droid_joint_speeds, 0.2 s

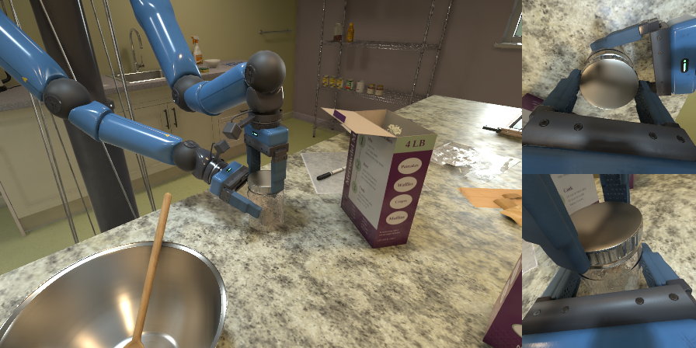R joints -50 35 38 -86 -17 -89, 602 299 62, 80 51 -31, 53 -85 0, 83. L joints 9 32 81 0 -113 84, 603 300 122, 0 0 -100, -100 -6 0, 79. Torso joints 788. Camera 1094 -1 438, -76 45 -47, 51 86 -1

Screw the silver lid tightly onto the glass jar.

[0.00, 0.00, 0.01, 0.01, 0.00, -0.01, 0.22, 0.00, 0.01, -0.01, 0.00, 0.00, -2.01, 0.27, 0.000]
